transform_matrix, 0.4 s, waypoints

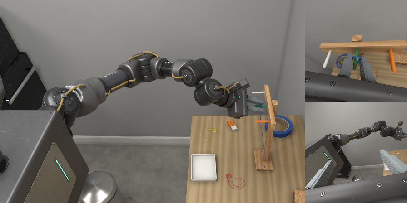R 430 -81 562, -35 93 -12, 93 33 -17, 110. L 665 459 318, 81 22 -54, -1 -92 -39, 19. Camera 524 -303 1082, -21 71 -68, 98 14 -16
right matrix: 0.115 0.930 -0.349 0.430 0.168 0.328 0.930 -0.081 0.979 -0.165 -0.118 0.562; gripper: 0.110
left matrix: 0.581 -0.007 0.814 0.665 -0.324 -0.919 0.223 0.459 0.747 -0.394 -0.536 0.318; gripper: 0.019

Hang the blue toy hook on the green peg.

right matrix: 0.114 0.930 -0.349 0.429 0.168 0.328 0.930 -0.081 0.979 -0.164 -0.119 0.562
left matrix: 0.577 -0.006 0.817 0.665 -0.326 -0.918 0.223 0.460 0.749 -0.395 -0.532 0.317; gripper: 0.036
